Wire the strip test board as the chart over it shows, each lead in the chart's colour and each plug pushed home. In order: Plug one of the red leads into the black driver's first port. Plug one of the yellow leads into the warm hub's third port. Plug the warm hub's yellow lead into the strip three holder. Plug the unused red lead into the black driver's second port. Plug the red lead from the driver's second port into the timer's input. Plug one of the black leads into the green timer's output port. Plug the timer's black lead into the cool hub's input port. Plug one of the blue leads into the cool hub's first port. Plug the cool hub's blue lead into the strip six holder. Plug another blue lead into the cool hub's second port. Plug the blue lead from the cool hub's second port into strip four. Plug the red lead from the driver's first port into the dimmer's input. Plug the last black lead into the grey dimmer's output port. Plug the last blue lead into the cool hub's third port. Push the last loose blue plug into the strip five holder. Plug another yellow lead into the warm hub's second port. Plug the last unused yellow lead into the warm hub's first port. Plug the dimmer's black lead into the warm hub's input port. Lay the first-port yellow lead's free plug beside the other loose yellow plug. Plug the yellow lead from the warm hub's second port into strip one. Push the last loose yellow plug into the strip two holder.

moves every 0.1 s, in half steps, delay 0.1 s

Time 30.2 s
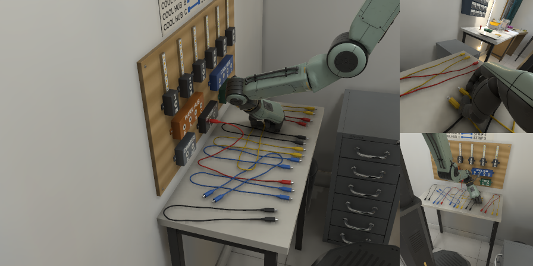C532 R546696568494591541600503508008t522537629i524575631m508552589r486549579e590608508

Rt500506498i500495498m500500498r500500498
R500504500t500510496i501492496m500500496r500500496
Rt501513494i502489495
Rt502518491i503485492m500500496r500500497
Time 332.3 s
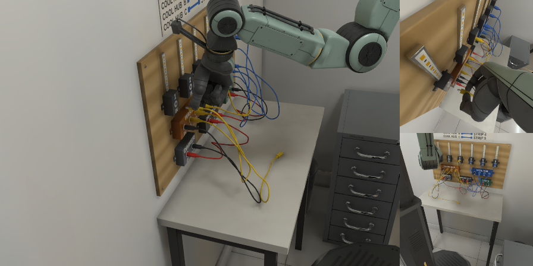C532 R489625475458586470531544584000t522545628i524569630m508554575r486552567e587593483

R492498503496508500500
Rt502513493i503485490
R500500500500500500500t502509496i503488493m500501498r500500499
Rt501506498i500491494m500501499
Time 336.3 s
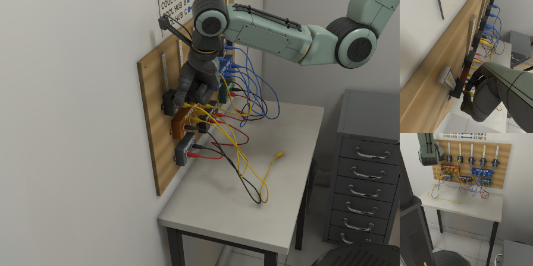C532 R480624478452583474535546582000t521545628i525569630m508555575r486552567e580590483

R488498505
hold
hold
R492498505t504509496i502490494
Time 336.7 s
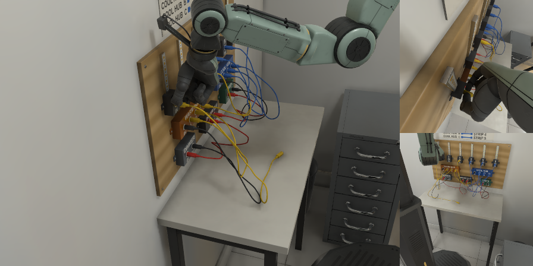C532 R479625478452584474535546582000t522545628i525569630m508555575r486552567e580590483

R494498503t500499500i500499500
Ri500501500
R496500502t500499500
Rt500499500i500501500
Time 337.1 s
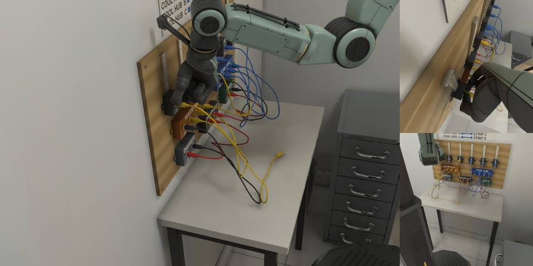C532 R479624479451583474535546582000t522543628i525569630m508555575r486552567e580590483

R500500500i500502500
R510498499t500496500i499505500
R524496500502502500500t500495500i499505500
R541498506506504499500t500497500m500499503r500499503
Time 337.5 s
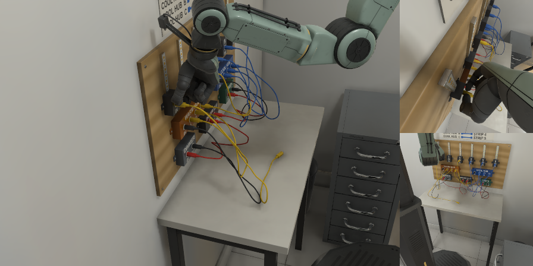C532 R480624479451583474535546582004t522541628i524573630m508555575r486552567e580590483

R556502513508504499500m500498508r500499506
R566520522510502499500t501500500m500498508r500499506
R573540527512500497500m500500507r500499506
R575556531514500495500m500500506r500498505
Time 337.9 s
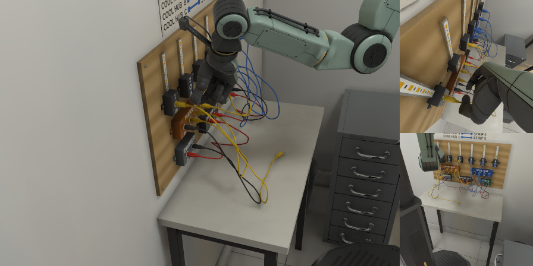C532 R493627482451585481537540584006t522538628i524575630m508552583r487551573e590594484

R576568533515498492500t500499501m500500505r500498505
R574578533517496492500
R574586537517496490500
R574590539515496488500m500500501
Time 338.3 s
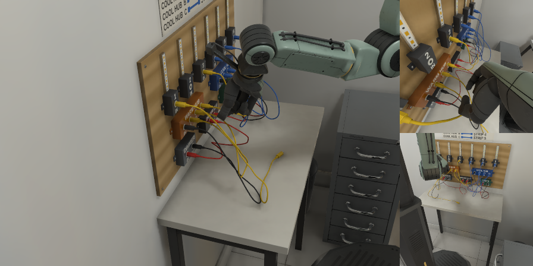C532 R510643490456589490537528589007t522537629i524575630m508552589r487549579e607599488

R570594541515496488500
R564594542513496489500
R558594542513496487500
R550590541513498485500
